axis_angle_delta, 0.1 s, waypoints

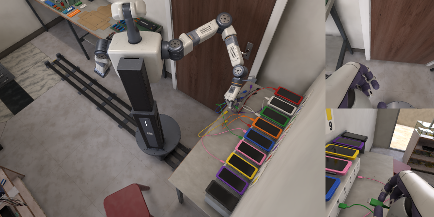R -145 -597 1003, -35 -27 -90, -72 69 7, 2, tips 18 34 106, 19 57 108, 6 45 63, -10 43 56, -22 41 51. L 365 63 946, -51 -44 -74, -86 21 46, 14, tips 17 -26 106, 17 -67 108, 7 -43 74, -10 -40 66, -21 -39 60. Base. Camera -869 -352 2104, 53 15 -84, 12 -99 -10

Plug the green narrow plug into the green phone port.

right position: 7.4 -6.3 -1.0; rotation: -0.25 0.22 0.94 5.8; gripper: 0.1; thumb: 0.0 0.2 -0.1; index: 0.1 -0.3 -0.2; middle: 0.0 -0.1 0.2; ring: 0.0 0.0 0.1; little: 0.1 -0.1 0.1
left position: 0.0 0.0 0.0; rotation: 0.85 0.12 0.51 0.3; gripper: 1.5; thumb: 0.0 0.1 0.1; index: 0.0 0.0 0.0; middle: 0.0 0.0 0.0; ring: 0.0 0.0 0.0; little: 0.1 0.0 -0.1
base: 0.0 0.0 0.0
